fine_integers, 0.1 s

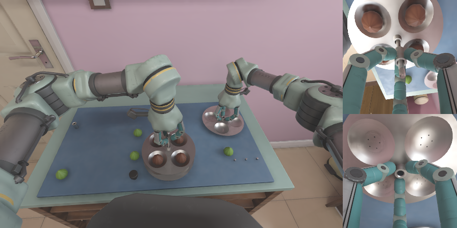R 640 -198 43, 1 0 -100, -100 0 -1, 19, tips 0 -16 146, 15 9 147, -17 9 146. L 422 36 164, 8 -7 -99, 86 50 4, 13, tips 0 16 146, 13 -6 146, -12 -6 147. Base. Camera 108 5 598, 69 5 -72, 7 -100 0
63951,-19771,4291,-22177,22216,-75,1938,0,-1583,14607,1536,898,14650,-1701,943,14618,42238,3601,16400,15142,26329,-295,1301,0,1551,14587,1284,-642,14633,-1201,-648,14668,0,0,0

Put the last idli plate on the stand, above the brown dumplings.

63939,-19774,4293,-22178,22215,-75,1221,0,-1271,14607,1136,699,14650,-1301,743,14618,42261,3567,13773,15139,26315,-296,0,0,1154,14406,537,-238,14238,-475,-321,14345,16,-2,-1
